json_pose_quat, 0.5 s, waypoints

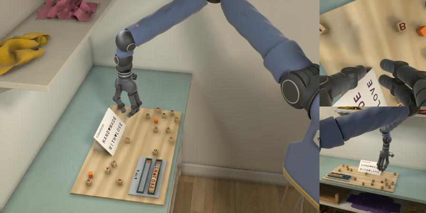R 514 -820 881, 0 6 -100, -52 85 5, 22, tips 0 -23 176, 15 22 178, -15 22 179. Base. Camera 1017 576 1920, -36 -74 -57, -90 43 1
{"arm": {"position": [0.514, -0.820, 0.881], "rotation": [0.008, -0.272, 0.962, 0.027], "gripper": 0.022, "thumb": [0.000, -0.023, 0.176], "index": [0.015, 0.022, 0.178], "middle": [-0.015, 0.022, 0.179]}, "base": [0.000, 0.000, 0.000]}

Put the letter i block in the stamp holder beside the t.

{"arm": {"position": [0.507, -0.944, 0.871], "rotation": [0.011, -0.127, 0.992, 0.012]}, "base": [0.000, 0.000, 0.001]}
